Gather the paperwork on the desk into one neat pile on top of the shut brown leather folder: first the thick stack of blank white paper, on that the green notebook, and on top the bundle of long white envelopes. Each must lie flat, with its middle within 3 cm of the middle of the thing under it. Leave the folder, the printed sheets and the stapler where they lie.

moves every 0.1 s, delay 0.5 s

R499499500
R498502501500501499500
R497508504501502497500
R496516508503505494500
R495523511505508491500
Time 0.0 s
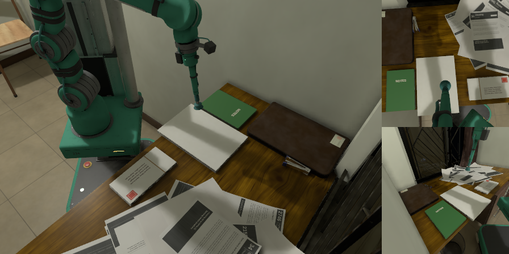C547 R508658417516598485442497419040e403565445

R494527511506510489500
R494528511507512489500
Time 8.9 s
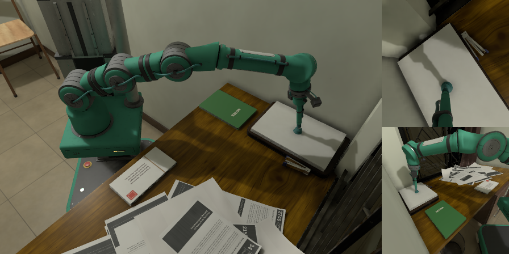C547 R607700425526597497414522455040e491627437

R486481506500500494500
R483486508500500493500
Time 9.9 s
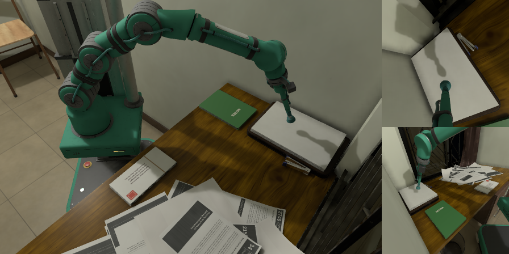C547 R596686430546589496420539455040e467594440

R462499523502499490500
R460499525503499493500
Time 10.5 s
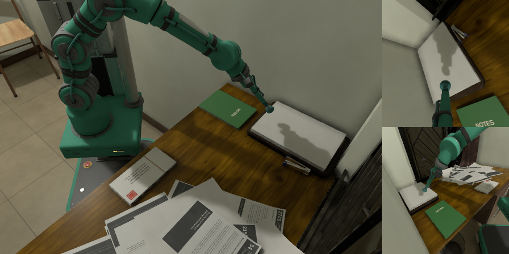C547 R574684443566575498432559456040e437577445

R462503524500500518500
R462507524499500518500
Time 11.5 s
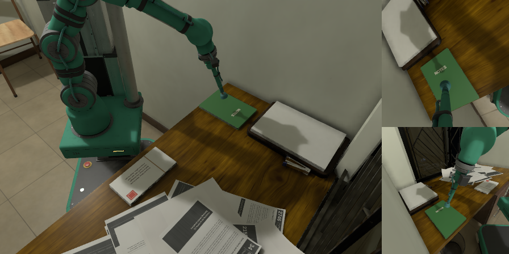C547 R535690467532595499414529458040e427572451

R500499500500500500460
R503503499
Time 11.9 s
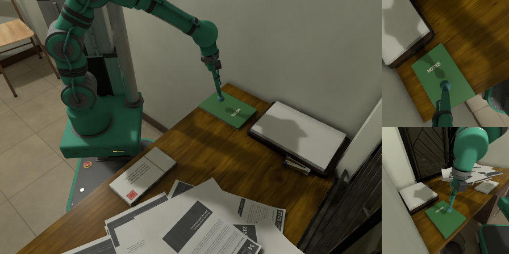C547 R534695468526597497412522458040e432574453

R513522498
R512521498
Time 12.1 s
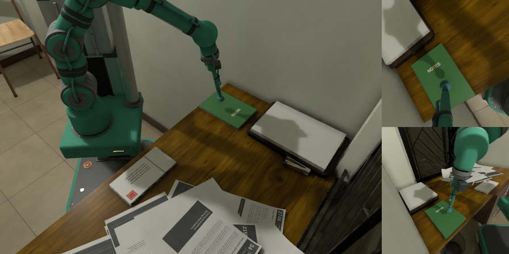C547 R533695468526597497412522458040e431574453

R509516499
R507511499
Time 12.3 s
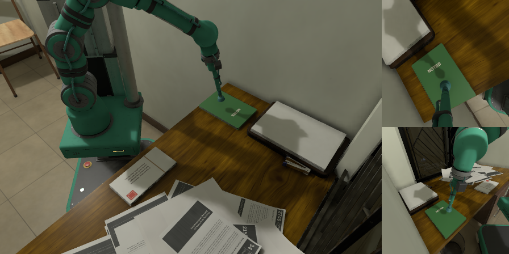C547 R534696468525597497412522458040e432574453

R506511499
R503508499
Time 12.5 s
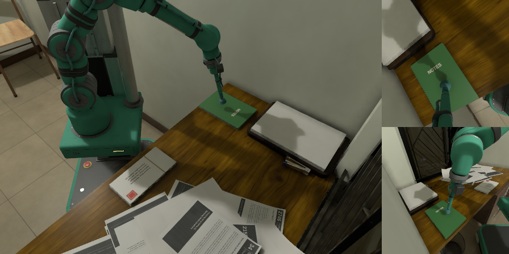C547 R537701468525597497412522458000e439577454

hold
R499503499
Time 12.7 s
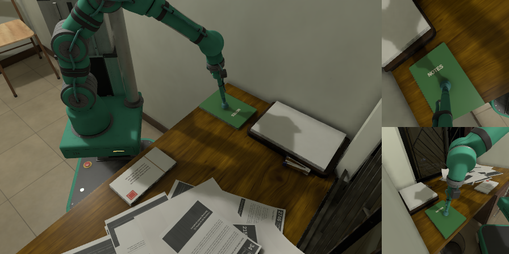C547 R540706467525597497412521458000e442579454

R499497499
R498488499
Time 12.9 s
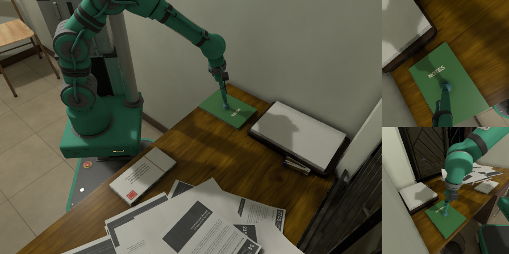C547 R542707467525597497412522458000e444580454

R499478500
R500468500
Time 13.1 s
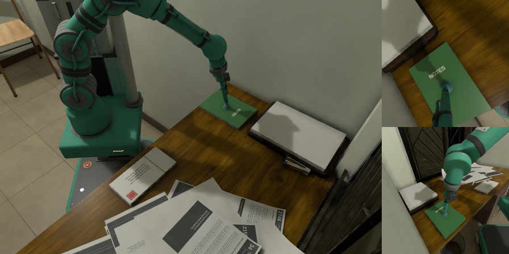C547 R542708467525597497412522458000e444580454

R500462500
R500467499
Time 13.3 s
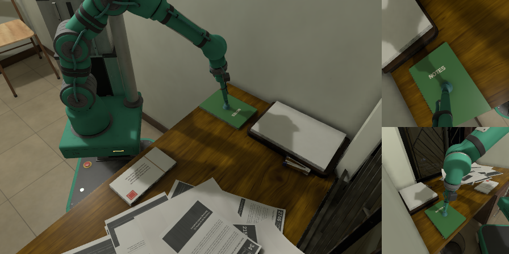C547 R542708467525597497412522458000e444580454

R500477499
R500488500
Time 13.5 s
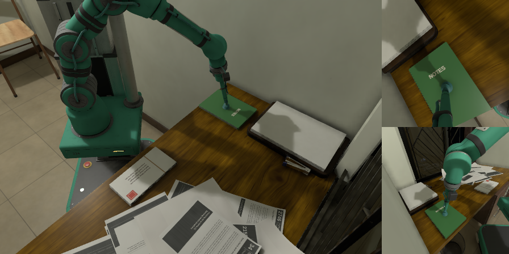C547 R541705467525597497412521458000e442579454

hold
hold
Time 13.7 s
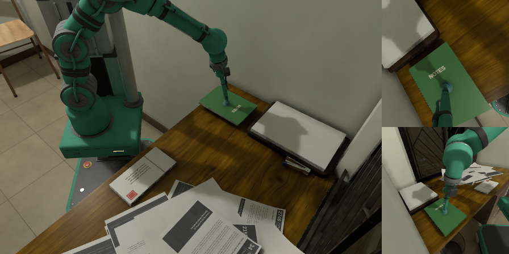C547 R541698467525597497412522458000e439576453

hold
R505498496500500498500
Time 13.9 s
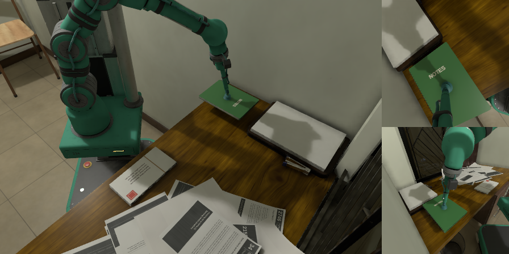C547 R541691467525597497412522458000e437575453

R511497492
R520497486
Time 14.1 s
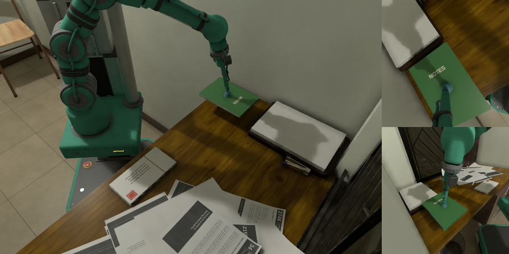C547 R541690467525597497412521458000e437575453

R529496480
R537497475
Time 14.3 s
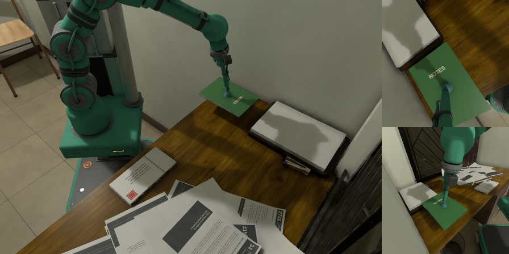C547 R541690467525597497412521458000e437575453

R541496471
R543496470
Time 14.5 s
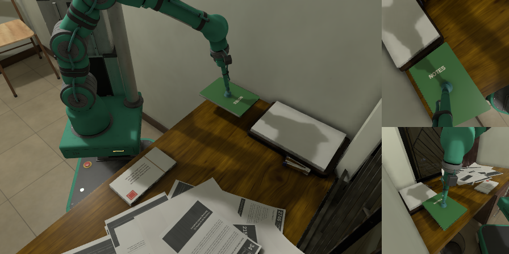C547 R543689466526597497412522458000e438576453

R543496470
R543497471
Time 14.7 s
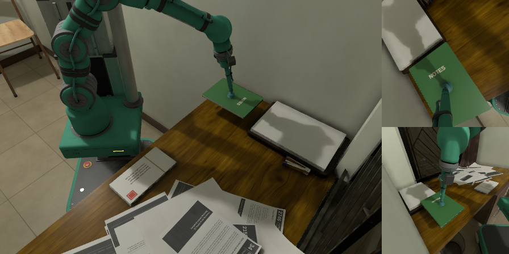C547 R548689463525597497412522458000e443578452

R543498471
R540499472
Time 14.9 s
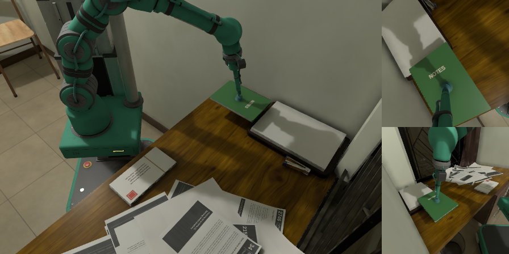C547 R555689459525597498412522458000e447579451

R537499475500499498500
R533499478
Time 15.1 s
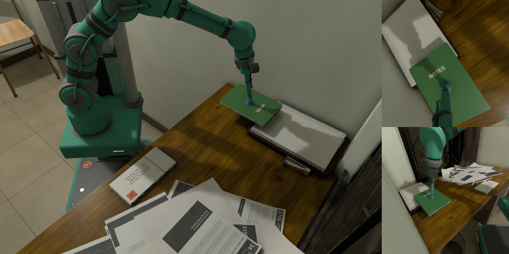C547 R567688451525597498412521458000e458586448

R529501480
R527501482
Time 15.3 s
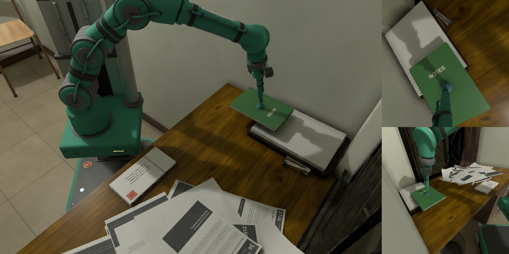C547 R577688444525597498412521458000e466592445

R524502484
R520505485
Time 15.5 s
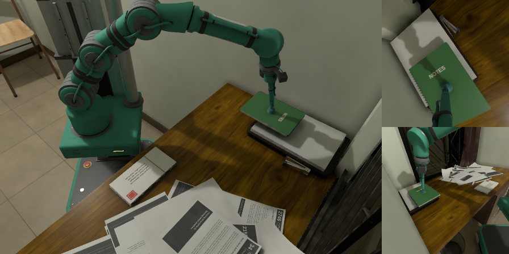C547 R583688440525597498412521458000e470596444

R518507488
R513510492
